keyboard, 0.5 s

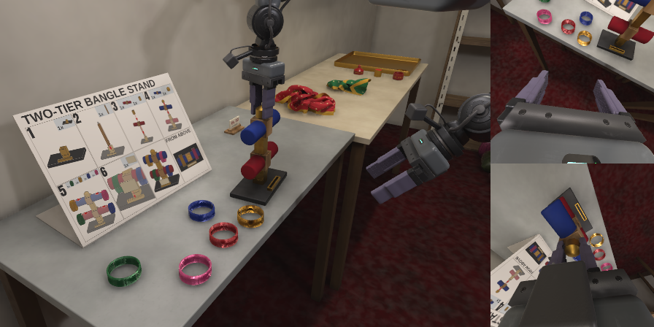R 43 314 863, 0 100 0, 68 0 -74, 29. L 263 372 625, -71 69 13, 19 1 98, 88. Base. Camera 532, 0 47 88, 100 -1 0

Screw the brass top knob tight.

R> e58 x29
